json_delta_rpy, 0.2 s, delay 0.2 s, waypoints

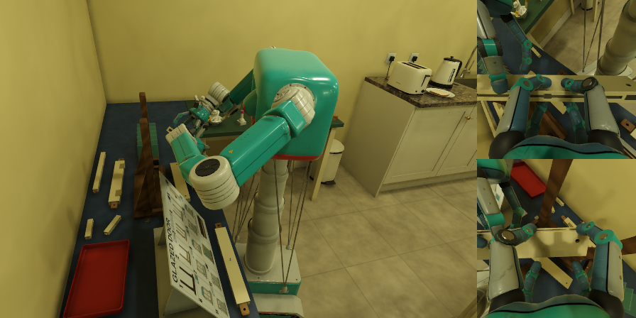R 388 20 1045, 60 51 -62, 45 -85 -26, 80, tips 0 -47 123, 47 0 123, 0 47 123, -47 0 123. L 325 92 1008, -15 -73 -66, -97 -1 24, 25, tips 0 18 122, 19 0 122, 0 -20 122, -20 0 122. Base. Camera 209 1010 1585, -4 -84 -55, -100 0 7

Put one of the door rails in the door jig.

{"right": {"position": {"x": -24.0, "y": -20.0, "z": 24.0}, "thumb": {"thumb_x": 0.0, "thumb_y": 0.2, "thumb_z": 0.0}, "index": {"index_x": -0.2, "index_y": 0.0, "index_z": 0.1}, "middle": {"middle_x": 0.0, "middle_y": 0.1, "middle_z": -0.1}}, "left": {"position": {"x": -1.1, "y": -0.7, "z": 1.2}, "rotation": {"roll": 0.4, "pitch": -0.1, "yaw": 0.5}, "grip": 0.08, "thumb": {"thumb_x": 0.0, "thumb_y": -23.3, "thumb_z": -15.0}, "index": {"index_x": -32.7, "index_y": 0.0, "index_z": -22.9}, "middle": {"middle_x": 0.0, "middle_y": 32.9, "middle_z": -23.0}, "ring": {"ring_x": 32.9, "ring_y": 0.0, "ring_z": -23.8}}}
